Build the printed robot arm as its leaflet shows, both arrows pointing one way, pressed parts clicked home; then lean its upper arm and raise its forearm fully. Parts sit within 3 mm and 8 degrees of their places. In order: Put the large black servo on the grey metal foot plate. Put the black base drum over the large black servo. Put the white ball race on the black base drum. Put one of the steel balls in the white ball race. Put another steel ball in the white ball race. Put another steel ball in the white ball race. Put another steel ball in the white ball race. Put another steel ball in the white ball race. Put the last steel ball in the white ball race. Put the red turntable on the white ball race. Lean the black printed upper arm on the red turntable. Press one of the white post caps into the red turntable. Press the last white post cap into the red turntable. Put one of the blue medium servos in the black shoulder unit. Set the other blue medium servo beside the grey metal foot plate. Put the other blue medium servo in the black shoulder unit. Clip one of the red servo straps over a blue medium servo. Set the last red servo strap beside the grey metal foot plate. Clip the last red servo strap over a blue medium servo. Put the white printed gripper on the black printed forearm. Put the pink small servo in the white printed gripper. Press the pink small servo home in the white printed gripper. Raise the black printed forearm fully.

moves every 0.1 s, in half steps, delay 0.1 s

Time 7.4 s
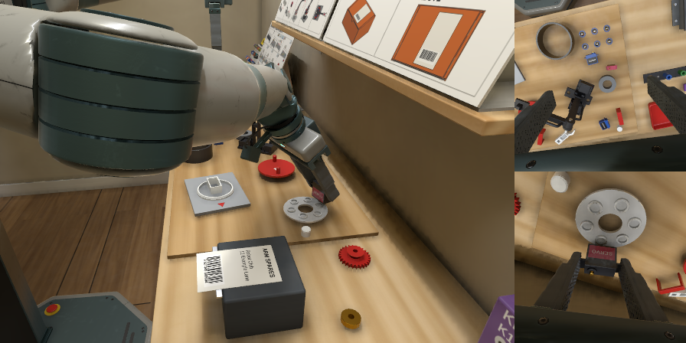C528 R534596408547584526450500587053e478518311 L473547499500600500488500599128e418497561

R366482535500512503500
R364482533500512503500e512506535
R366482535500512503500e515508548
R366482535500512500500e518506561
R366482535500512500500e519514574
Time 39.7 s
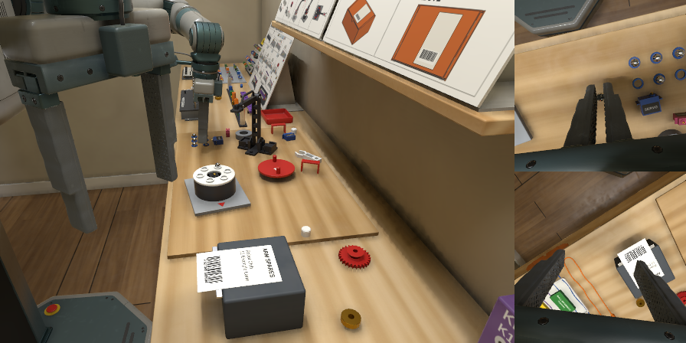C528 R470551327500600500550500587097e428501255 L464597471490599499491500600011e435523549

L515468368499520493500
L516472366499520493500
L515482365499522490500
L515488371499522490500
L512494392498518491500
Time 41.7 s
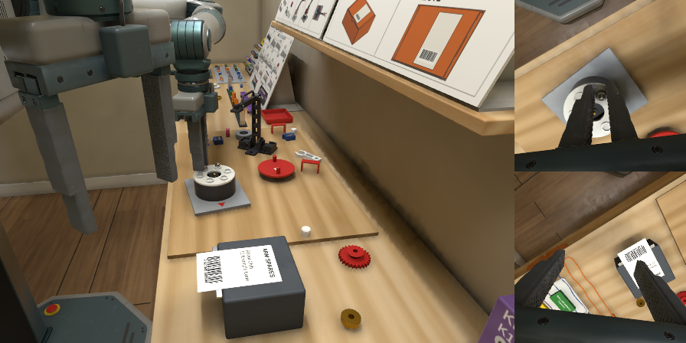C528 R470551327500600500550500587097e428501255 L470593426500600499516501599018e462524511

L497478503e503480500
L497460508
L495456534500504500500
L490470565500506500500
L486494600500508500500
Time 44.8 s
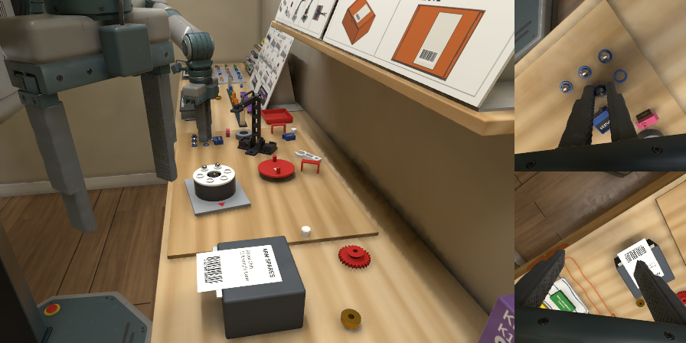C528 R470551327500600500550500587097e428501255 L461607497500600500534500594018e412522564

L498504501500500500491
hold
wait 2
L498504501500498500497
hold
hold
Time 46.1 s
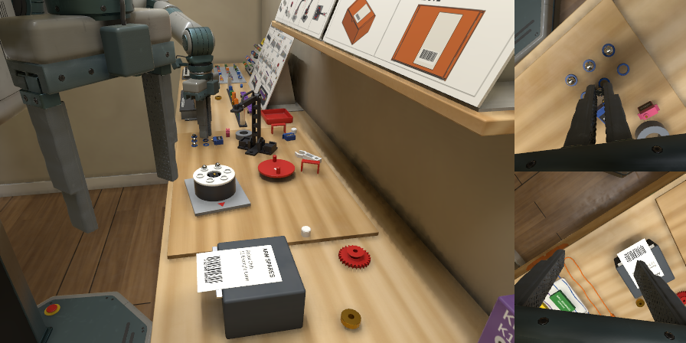C528 R470551328500600500550500587097e429501255 L462602494500600500535500594011e413521564

L533464389500514500500e605492432
L534466383500514500500
L534468383500514500500
L534466383500514500500
L534468383500514500500
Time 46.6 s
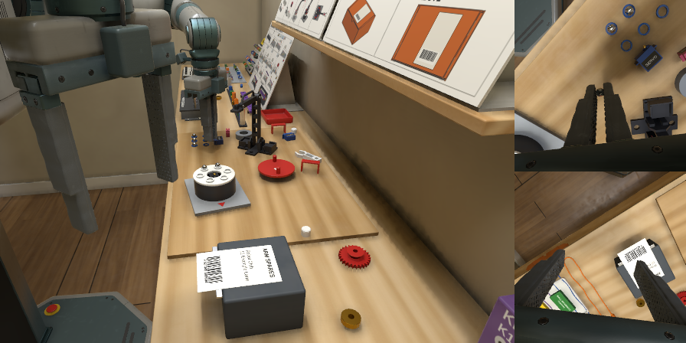C528 R470551327500600500550500587097e429501255 L470595470500600500544500590011e434520550

L534466383500516500500
L532468382499516498500e582486399
L534472383499516498500e577486393
L535480382499516498500e570488394
L536492383500516500500
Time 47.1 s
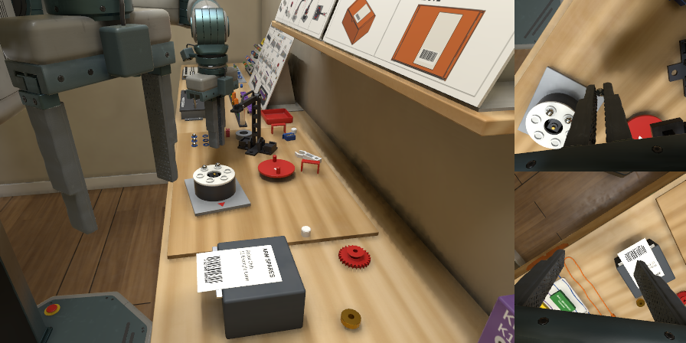C528 R470551327500600500550500587097e428501255 L477589445500600500554500584011e453517529

L536504389500516500500
L530514410499514498500
L522516433499510498500
L512512465
hold
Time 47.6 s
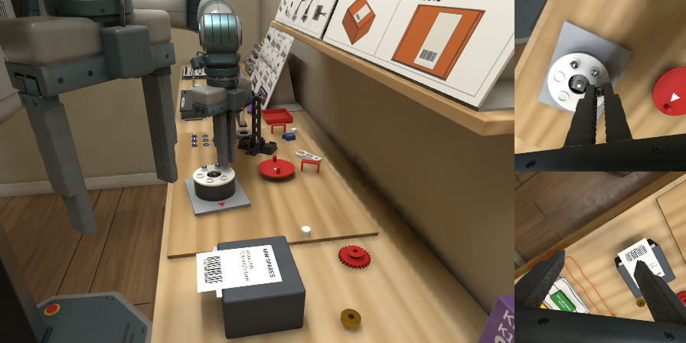C528 R470551327500600500550500587097e429501255 L484590424500600501562500578011e464518508

hold
L497498500
hold
hold
L498498501
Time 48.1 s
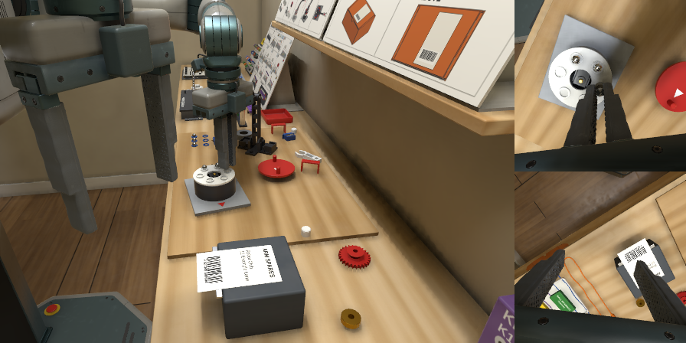C528 R470551327500600500550500587097e428501255 L485591423500600500563500578011e465519506

L498500501
L497506503499502498500
L497510503
L497512503
L498510501
hold
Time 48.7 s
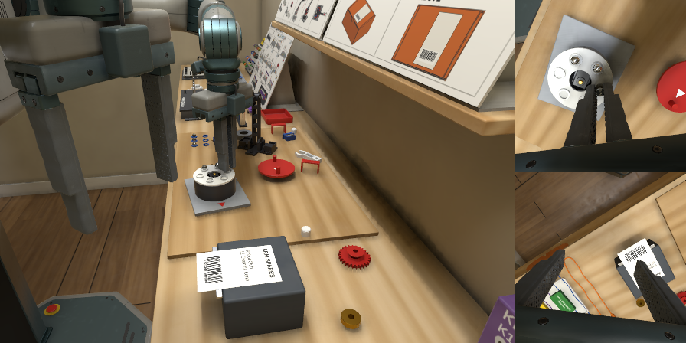C528 R470551327500600500550500587097e428501255 L485592423501600500563500577011e465520506

L498502501500500500507
L497498503
hold
hold
hold
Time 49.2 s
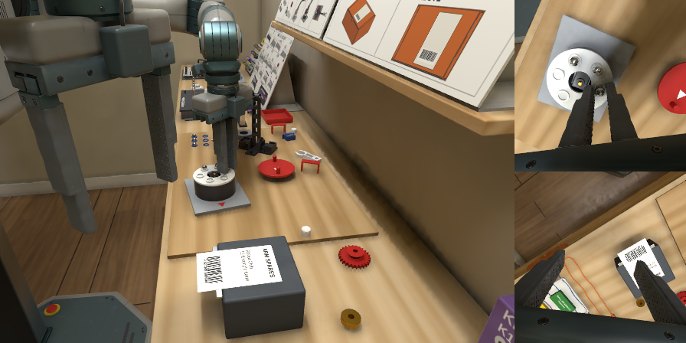C528 R470551327500600500550500587097e428501255 L485593423501600500563500577018e465521506

hold
L498478501
L497460505
L485456529500502500500
L470470557500506500500
L456492589500508500500e463490585
L447510610500510500500
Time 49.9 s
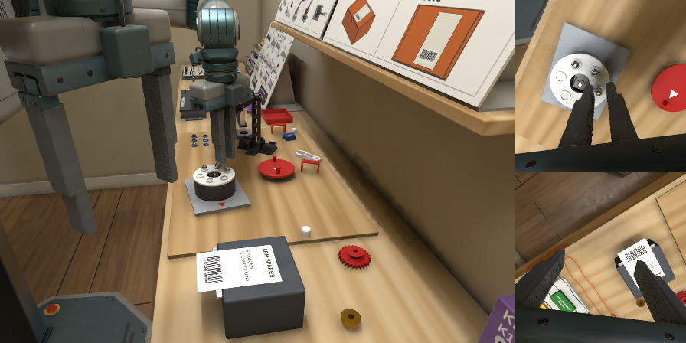C528 R470551327500600500550500587097e428501255 L483587427501600500564500577018e463517510

L441524621500510500500
L440528623500510503500
L439528625500510503500
L440528623501508502500
L440528623501510502500
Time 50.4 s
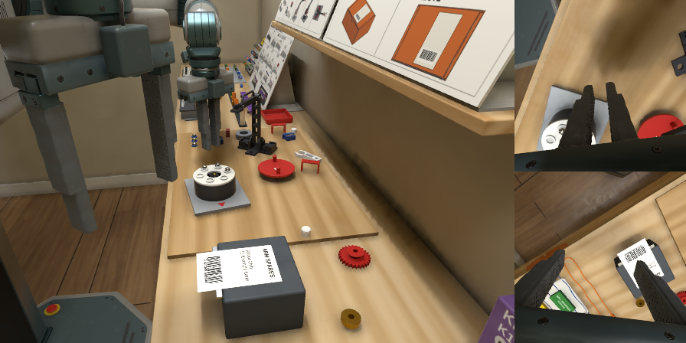C528 R470551327500600500550500587097e428501255 L472591451501600499570500572018e449519534

L439528622501510502500e398504599
L440526623500510500500e388494597
L442526619500508500500
L450522601500508500500
L461518577501506502500
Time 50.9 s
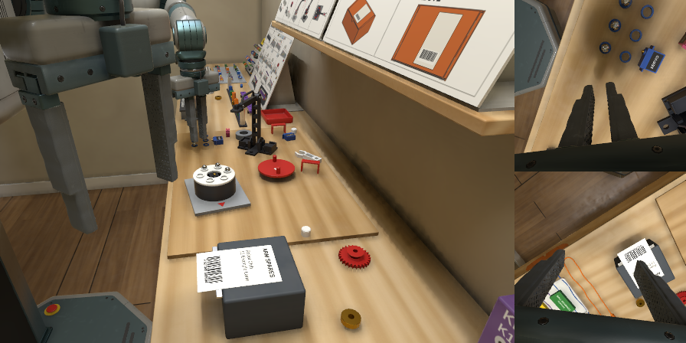C528 R470551327500600500550500587097e428501255 L459597477501600499575500567018e426519556

L477510544
hold
hold
hold
hold
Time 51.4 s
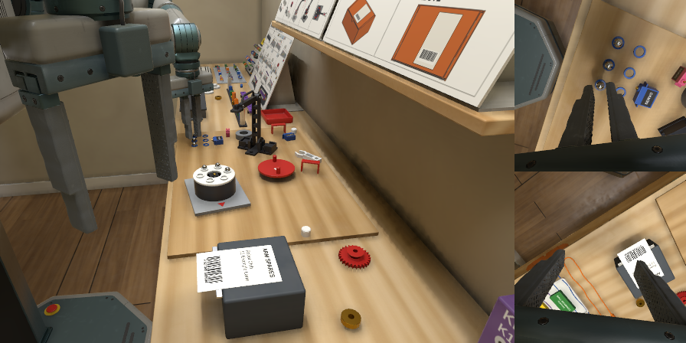C528 R470551327500600500550500587097e428501255 L454600487500600500576500564018e416519562

L498514501
L500532500
L499540498
L499536498
L499520498
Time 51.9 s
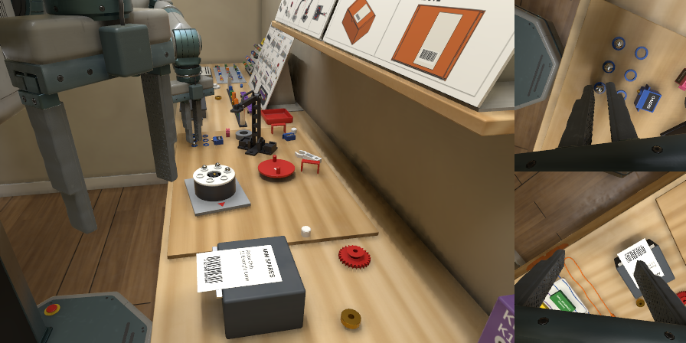C528 R470551327500600500550500587097e428501255 L455604487500600500576500565018e416521562

hold
L498502501
hold
L498502501500500500491
hold
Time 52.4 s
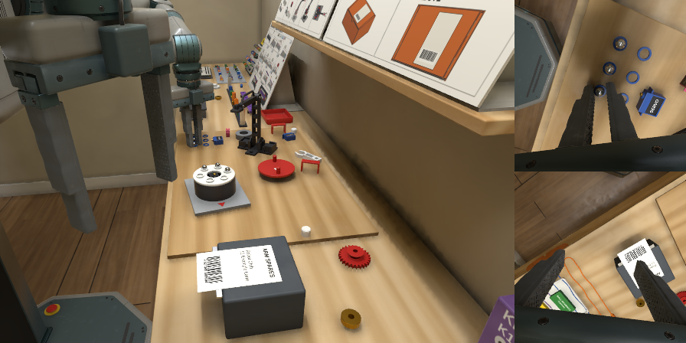C528 R470551327500600500550500587097e428501255 L455607487500600500576500565018e416523562

hold
hold
L497502500500500500497
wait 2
L498484494
L501466483500502500500
L510454451499508498500
L519456415500512500500
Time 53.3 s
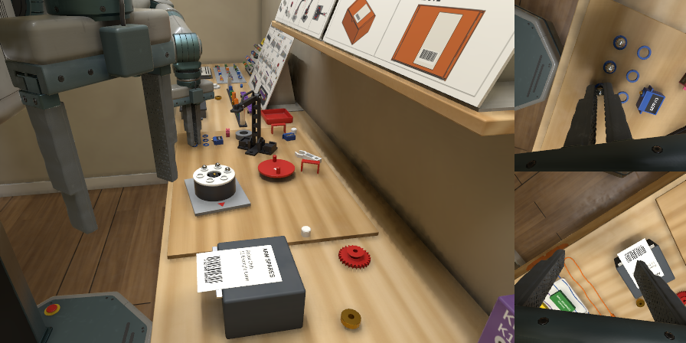C528 R470551327500600500550500587097e428501255 L455605487500600500576500564011e417522561

L523462387500516500500e610494423
L527466373500518500500e620494406
L527468370500518500500e616490399
L527468370500518500500
L527468370500518500500
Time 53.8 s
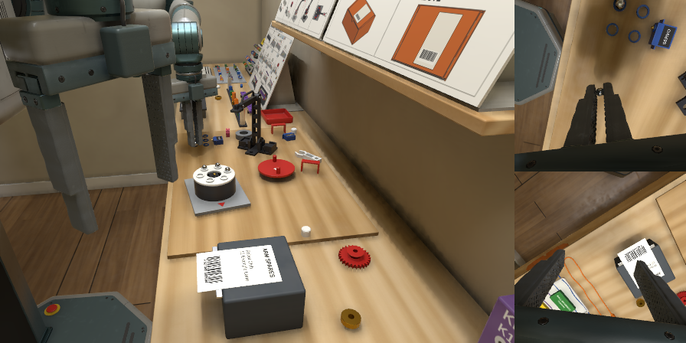C528 R470551327500600500550500587097e429501255 L460597464500600500583500556011e438520546

L527468370500518500500
L526468369499518498500
L527468370499518498500
L526468371499518498500
L527472379499518498500
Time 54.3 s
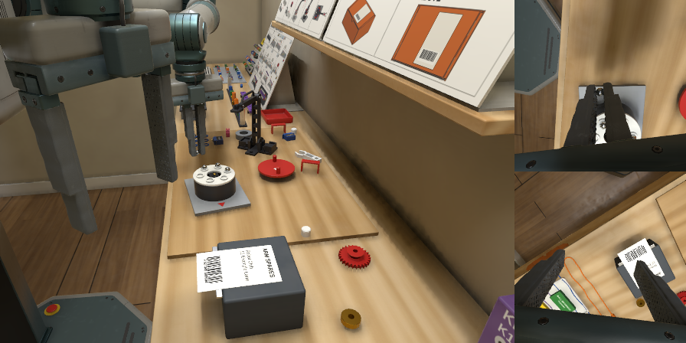C528 R470551327500600500550500587097e428501255 L466590436500600501590500544011e458518520

L518494408497514500500
L511518443
L503524476e508510472
L500516494499502498500e502506490
L499502498
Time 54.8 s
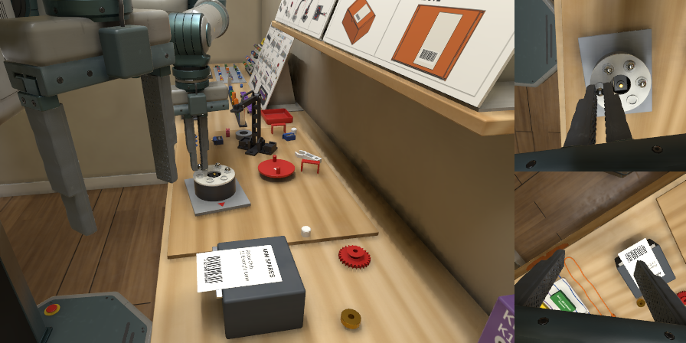C528 R470551327500600500550500587097e429501255 L470590418500600500593500536011e466519503

hold
hold
L497504503
L497508503
L497512503
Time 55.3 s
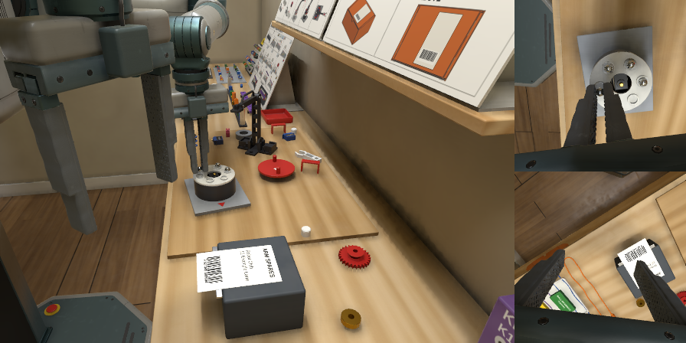C528 R470551327500600500550500587097e428501255 L470591418500600500594500535011e466519503

L496512501
hold
L496504501500500500507
L498500501
hold
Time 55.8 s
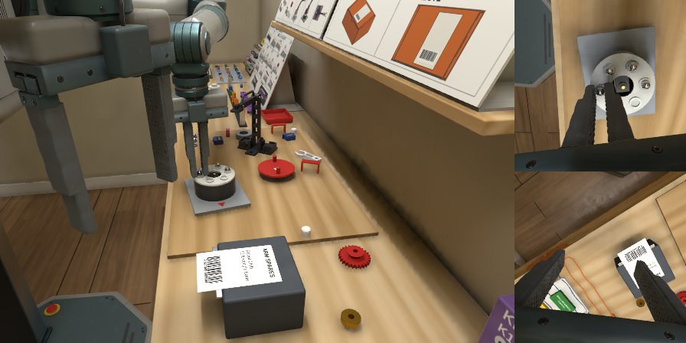C528 R470551327500600500550500587097e428501255 L470593418500600500594500535018e466520503

hold
hold
L497480503
L497462505
L492454528502502499500
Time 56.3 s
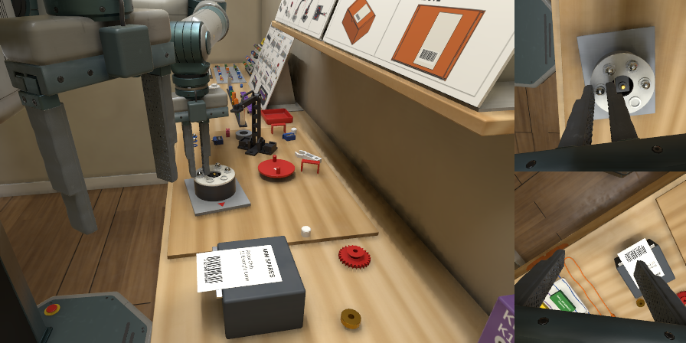C528 R470551327500600500550500587097e428501255 L470592418500600500594500535018e466520503

L486466557502504499500
L478488591500506500500
L472508614500508500500
L470518627498508501500
L468522631500508500500
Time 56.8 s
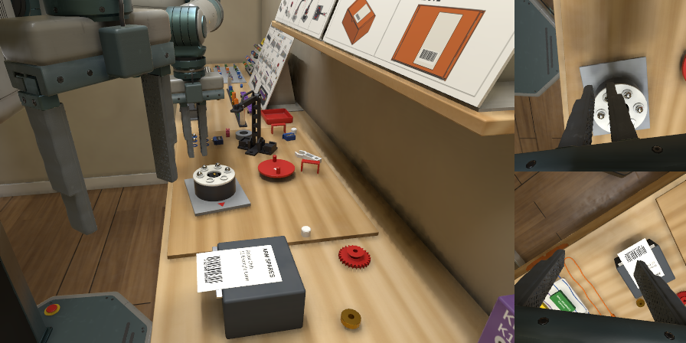C528 R470551327500600500550500587097e428501255 L467588433501600500595499532018e461516515

L468524631501508502500e421506619
L470524630501508502500e414502615
L470524630501508502500e406502611
L470524630500508500500e396500609
L468524631500508500500
